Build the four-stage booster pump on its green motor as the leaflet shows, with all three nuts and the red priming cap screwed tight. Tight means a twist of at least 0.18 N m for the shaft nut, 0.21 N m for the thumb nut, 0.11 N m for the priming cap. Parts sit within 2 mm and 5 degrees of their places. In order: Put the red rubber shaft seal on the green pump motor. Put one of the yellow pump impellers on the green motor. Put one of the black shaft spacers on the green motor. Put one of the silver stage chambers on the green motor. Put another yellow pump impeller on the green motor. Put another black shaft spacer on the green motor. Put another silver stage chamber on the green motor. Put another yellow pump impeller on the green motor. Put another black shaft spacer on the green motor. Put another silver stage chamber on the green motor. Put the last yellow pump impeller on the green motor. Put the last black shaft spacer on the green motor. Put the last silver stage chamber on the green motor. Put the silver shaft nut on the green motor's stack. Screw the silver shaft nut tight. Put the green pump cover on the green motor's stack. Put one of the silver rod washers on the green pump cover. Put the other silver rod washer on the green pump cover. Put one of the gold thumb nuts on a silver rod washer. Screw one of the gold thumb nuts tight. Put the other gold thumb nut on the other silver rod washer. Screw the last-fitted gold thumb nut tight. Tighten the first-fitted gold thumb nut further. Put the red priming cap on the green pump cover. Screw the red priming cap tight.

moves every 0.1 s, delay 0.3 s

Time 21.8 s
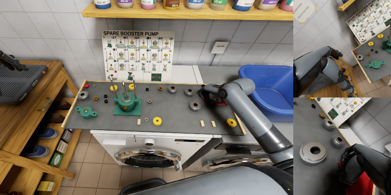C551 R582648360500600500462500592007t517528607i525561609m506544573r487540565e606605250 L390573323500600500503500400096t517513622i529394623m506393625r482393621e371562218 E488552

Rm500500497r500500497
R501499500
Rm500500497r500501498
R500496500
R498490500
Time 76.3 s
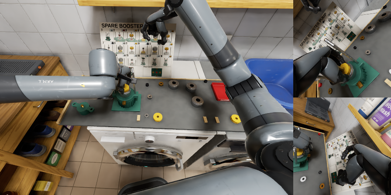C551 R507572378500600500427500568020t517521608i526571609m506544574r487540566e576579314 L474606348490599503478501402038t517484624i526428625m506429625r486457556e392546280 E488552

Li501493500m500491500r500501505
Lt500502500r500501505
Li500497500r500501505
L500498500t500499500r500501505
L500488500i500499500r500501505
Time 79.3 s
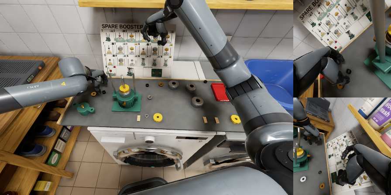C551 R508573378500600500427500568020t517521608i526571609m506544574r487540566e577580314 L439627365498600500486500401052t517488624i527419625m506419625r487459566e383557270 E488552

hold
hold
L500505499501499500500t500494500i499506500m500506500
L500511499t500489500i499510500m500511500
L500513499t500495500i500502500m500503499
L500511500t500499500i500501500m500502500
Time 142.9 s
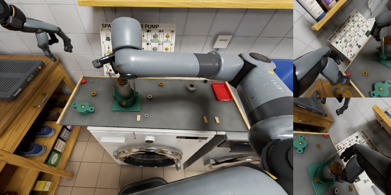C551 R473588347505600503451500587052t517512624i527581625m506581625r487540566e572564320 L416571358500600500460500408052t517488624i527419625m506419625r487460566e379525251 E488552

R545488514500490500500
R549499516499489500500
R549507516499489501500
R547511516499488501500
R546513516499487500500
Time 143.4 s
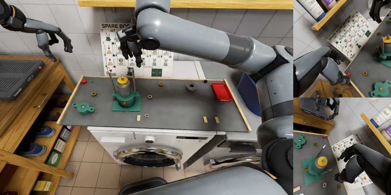C551 R489575352505600503439501579052t517512624i527581625m506581625r487540566e583558316 L416572358500600500460500408052t517488624i527419625m506419625r487460566e379525251 E488552

R546514516500487500500
R546517515500487500500
R546518515499486500500e521495475
R545519515499485500500e517494478
R544520515499485500500
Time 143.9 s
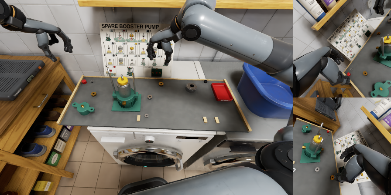C551 R515581360504600504422501562052t517512624i527581625m506581625r487540566e604558300 L416572358500600500460500408052t517488624i527419625m506419625r487460566e379525251 E488552

R544521515499486500500
R544522515500486500500
R544523515500485500500
R543523514499485500500
R542524514499486500500
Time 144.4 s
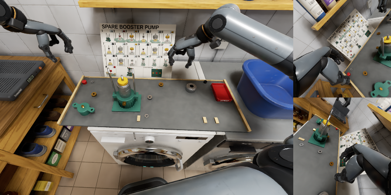C551 R539593369502600503408501539052t517512624i527581625m506581625r487540566e612558289 L416572358500600500460500408052t517488624i527419625m506419625r487460566e379526251 E488552

R542525514500487500500
R541526514500487499500
R541527514500487499500
R540528514500488500500
R539529513500489500500
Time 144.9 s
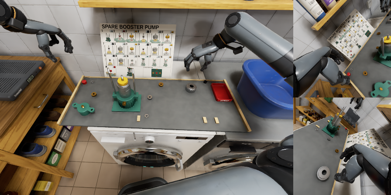C551 R562606376500600503401500514052t517512624i527581625m506581625r487540566e611564290 L416572358500600500460500408052t517488624i527419625m506419625r487460566e379526251 E488552

R534529512500491499500
R529527510500492499500
R520524507500494499500
R512519504500496499500
R505511502
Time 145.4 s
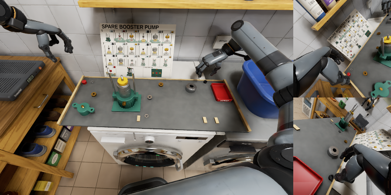C551 R583621383499600502400499494052t517512624i527581625m506581625r487540566e602571299 L416572358500600500460500408052t517488624i527419625m506419625r487460566e379526251 E488552

R502503501
R501500500500500499500
hold
hold
R499506501t500503500i500497500m500497500
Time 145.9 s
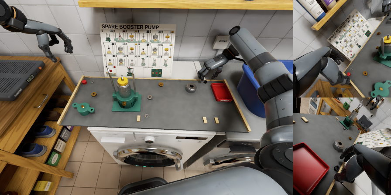C551 R588628385499600502401500488052t517512624i527581625m506581625r487540566e595572305 L416572358500600500460500408052t517488624i527419625m506419625r487460566e379526251 E488552

R499511501t500509500i499492500m500494500
R499513501t500510500i499493500
R499511501t500504500i500495500m500494500
R500509500t500503500i500496500m500494500
R500507500i500498500m500498500
Rt500508499i500495499m500496499r500501499
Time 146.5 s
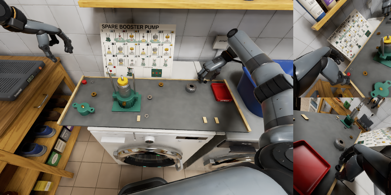C551 R588632385500600502401500488040t517519624i526575625m506576625r487540566e593573307 L416572358500600500460500408052t517488624i527419625m506419625r487460566e379526251 E488552

Rt501515497i499493499m500493498r500500497
Rt501517496i499492498m500491497
R499506500t502516497r500500497
Rt500495502i500501501m500501502r500500503
R502500499t499490503i500505502m500500503
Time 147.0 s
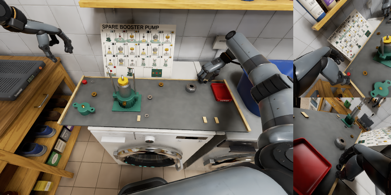C551 R588633386500600503401500488031t517522623i525568624m506571624r487540565e592574308 L416572359500600500460500408052t517488624i527419625m506419625r487460566e380526252 E488552

R503498498
R503499498m500498501
Rm500496501
R501500499
Rm500495500
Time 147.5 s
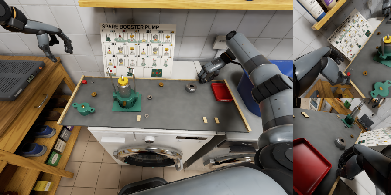C551 R588633385500600502401500488024t517526624i525568625m506566624r487540566e593574307 L416572358500600500460500408052t517488624i527419625m506419625r487460566e379526251 E488552

Rm500494500
Rm500494500
Rm500495500
Rm500494500
Rm500494500
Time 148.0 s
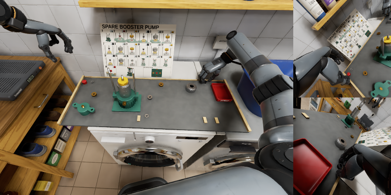C551 R588633385500600502401500488023t517525624i525569625m506561625r487540567e593574306 L416572358500600500460500408052t517488624i527419625m506419625r487460566e379526251 E488552

R500498500t500502500i500498500m500499500
R499490499500501499500t501509498i500494499m500497498r500500499
R494481498500502500500t501515497i499491498m500495497r500500497
R484473495500504500500t501517495i499491497m500493496e522493484
R474469492500506500500t499500501i500497500m500499501r500500501
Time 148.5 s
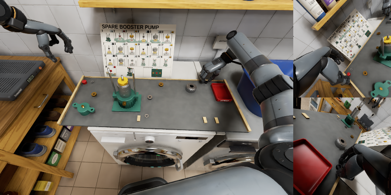C551 R588633385500600502401500488020t517525624i525569625m506554625r487540567e593574306 L416572358500600500460500408052t517488624i527419625m506419625r487460566e379526251 E488552

R465468489500508500500t499497502
R460467488500510500500t499496503i500501502
R458469487500511500500t500501501i500498501
R458470486500511501500t500504500i500496500
R457471485500511501500t500505500i499495500e511486488
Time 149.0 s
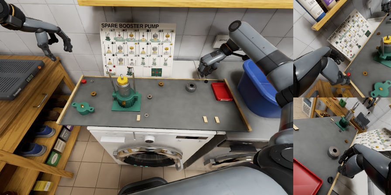C551 R577618382501600502400501497003t517536622i525560624m506551624r487540566e604569298 L416571358500600500460500408052t517488624i527419625m506419625r487460566e379525251 E488552

R457471485500512501500t500504500i499495500e508485492
R456472485500513501500t500504500i500495500e505488495
R456473485500513501500i500498499m500498499e503490497
R455474485500513501500t501508497i500496498m500496498r500500498e501489500
R455475485500513501500t502514494i499493497m500493496r500500497
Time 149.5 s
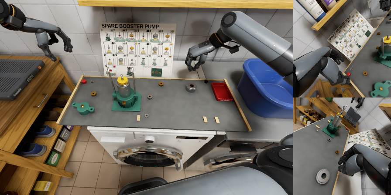C551 R554602374502600502402502519000t517539623i524556625m506551624r487540567e611563291 L416571358500600500460500408052t517488624i527419625m506419625r487460566e379525251 E488552

R455476485500513500500t502515494m500493496r500500497
R454477485500513500500t502513495m500494497r500500497
R453478485500513501500r500500497
R453479484500513501500r500500497
R453481484500513500500r500500497
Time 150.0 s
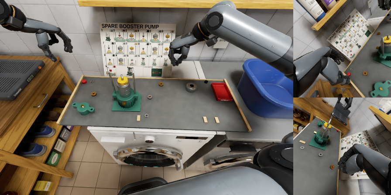C551 R530588366502600502409501542000t517543622i524553624m506550623r487540564e610558292 L416572358500600500460500408052t517488624i527419625m506419625r487460566e379525251 E488552

R452482484501512500500r500500497
R451484483501512501500r500501497
R451487483500512501500
R450491483500511500500r500501499
R451497483500509500500r500501499
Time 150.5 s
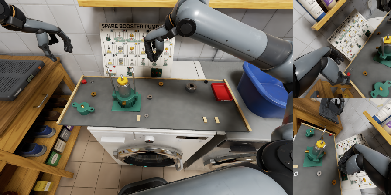C551 R504578357502600501422501562000t517543622i524553624m506549624r487540559e599558305 L416572358500600500460500408052t517488624i527419625m506419625r487460566e379525251 E488552

R458509486500508500500r500501499
R469518489501506500500r500501499
R483521493501504501500
R494519497500503501500r500501500
R499512499
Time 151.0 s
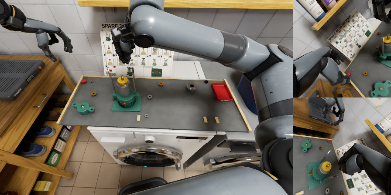C551 R478575349502600501435501576000t517543622i524553624m506549624r487542557e579558318 L416572358500600500460500408052t517488624i527419625m506419625r487460566e380525251 E488552

R500504500
hold
hold
R504489501500498500500t502509496i500495498m500497498r500500501e503490500
R510478503500496500500t501498499i500504500m500506500r500498504
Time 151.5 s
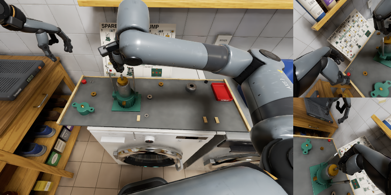C551 R473583347502600501439500579000t517543622i524553624m506549624r486543557e575562319 L416572358500600500460500408052t517488624i527419625m506419625r487460566e379525251 E488552

R523476507500495500500t500484501i501513501m500515501r500499505
R536483511499494499500t500480501i501516500m500520501r500497507
R544493514499492499500i501513500r500499507
R547501516499490500500
R548508516500490500500
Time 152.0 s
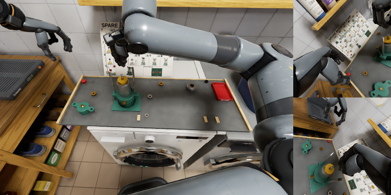C551 R478575348502600501435500576000t517540622i524557624m506555624r487542560e579557318 L416571358500600500460500408052t517488624i527419625m506419625r487460566e380525251 E488552

R547511516500489500500
R546513515500489500500
R546515515500489500500
R546517515500488500500e523495475
R546519515500487500500 Le500498499
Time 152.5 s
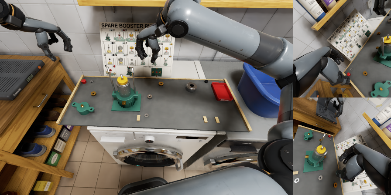C551 R503576356502600501422501563031t517523623i526570624m506571624r487541567e599557305 L416571358500600500460500408052t517488624i527419625m506419625r487460566e379525251 E488552

R545519515500487500500e514500482
R544520514500487500500e509504487 Le500497500
R544522514499487500500
R544521515500487500500
R543524514500488499500
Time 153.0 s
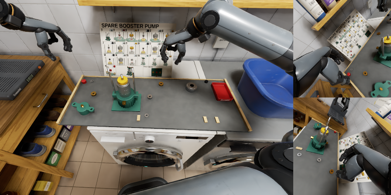C551 R528585365501600502410500544031t517523623i526570624m506571624r487541567e610555292 L416570359500600500460500408052t517488624i527419625m506419625r487460566e379525251 E488552

R542523514500488499500
R542524514500488500500
R542525513500488500500
R541527513500488500500
R541527513500489499500
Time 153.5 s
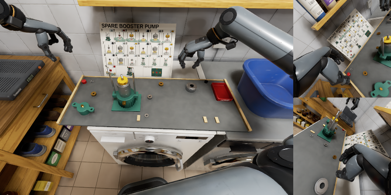C551 R552598372501600502402500521031t517523623i526570624m506571624r487541567e612560290 L416571358500600500460500408052t517488624i527419625m506419625r487460566e379525251 E488552

R540528513500490499500
R538528513500491499500
R534529512500492499500
R529528510500493499500
R520524507500494499500
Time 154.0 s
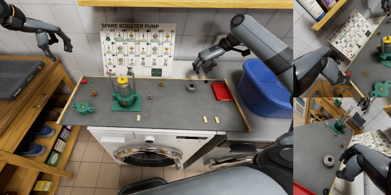C551 R574612380500600502400500500031t517523623i526570624m506571624r487541567e607568295 L416571358500600500460500408052t517488624i527419625m506419625r487460566e379525251 E488552

R512519504501496499500
R506510502
R502503500
R500500500
hold
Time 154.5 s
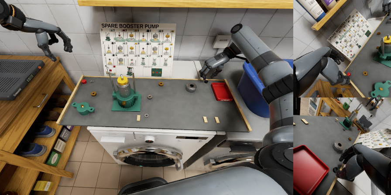C551 R588626384499600502401499488031t517523623i526570624m506571624r487541567e597571304 L416571358500600500460500408052t517488624i527419625m506419625r487460566e379525251 E488552

R500501500
R500505500
R500510501
R499512501
R499512500
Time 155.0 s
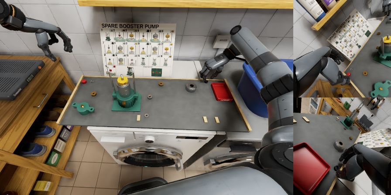C551 R589627384500600502401500488031t517523623i526570624m506571624r487541567e596572305 L416571358500600500460500408052t517488624i527419625m506419625r487460566e379525251 E488552

R500509500
R500506500
R500503500
hold
hold
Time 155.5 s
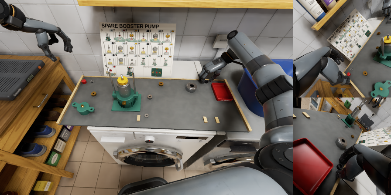C551 R588633385500600502401500488031t517523623i526570624m506571624r487541567e594574306 L416571358500600500460500408052t517488624i527419625m506419625r487460566e379525251 E488552

R500500500t500502500i500499500m500498500
R501499500t500504500i500496500m500495500
hold
R500499500t500504500i500496500m500495500
Ri500496500m500495500
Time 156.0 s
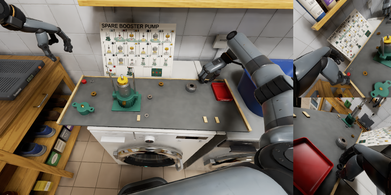C551 R588633385500600502401500488030t517523623i526570624m506570624r487541567e594574306 L416571358500600500460500408052t517488624i527419625m506419625r487460566e379525251 E488552

Rt500503500i500496500m500495500
Rt500503500i500496500m500495500
Rt500503500i500496500m500495500
Rt500503500i500496500m500495500
Rt500504500i500498500m500494499
